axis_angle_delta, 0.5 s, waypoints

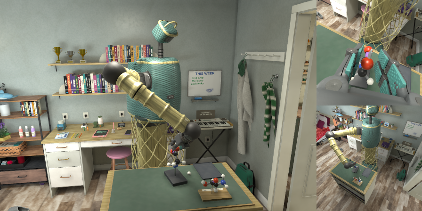R 588 -187 236, -76 10 -65, 14 99 -1, 37. Camera 1572 -811 769, -86 44 -25, 46 89 -1

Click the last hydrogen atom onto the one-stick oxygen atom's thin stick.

position: 2.1 0.8 1.6; rotation: 0.36 -0.37 0.86 15.1
